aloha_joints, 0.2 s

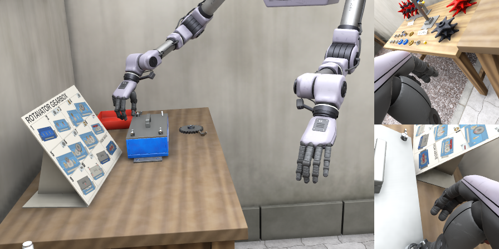R joints -16 50 86 57 -35 -8, 389 -569 919, -1 1 -100, 100 3 -1, 42, tips 14 17 124, 23 74 125, 5 74 125, -11 40 66, -27 38 59. L joints 19 -3 71 -4 -53 1, 595 243 916, 0 0 -100, -100 0 0, 96, tips 15 12 123, 26 -105 124, 5 -106 125, -16 -106 122, -40 -102 103. Torso joints 635. Base. Camera 1624 567 1369, -79 -54 -29, -55 83 -5
[0.334, -0.059, 1.231, -0.071, -0.918, 0.024, 1.00, 0.015, 0.012, 0.123, 0.026, -0.105, 0.124, 0.005, -0.106, 0.125, -0.016, -0.106, 0.122, -0.040, -0.102, 0.103, -0.285, 0.878, 1.505, 0.990, -0.608, -0.142, 0.44, 0.014, 0.017, 0.124, 0.023, 0.074, 0.125, 0.005, 0.074, 0.125, -0.011, 0.040, 0.066, -0.027, 0.038, 0.059, 0.635, 0.000, 0.000, 0.000]

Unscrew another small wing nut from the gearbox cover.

[0.332, -0.057, 1.233, -0.069, -0.919, 0.023, 1.00, 0.015, 0.012, 0.123, 0.026, -0.105, 0.124, 0.005, -0.106, 0.125, -0.016, -0.106, 0.122, -0.040, -0.102, 0.103, -0.307, 0.822, 1.579, 0.802, -0.625, 0.021, 0.41, 0.015, 0.020, 0.124, 0.023, 0.074, 0.125, 0.005, 0.074, 0.125, -0.011, 0.040, 0.065, -0.027, 0.038, 0.059, 0.635, 0.000, 0.000, 0.000]
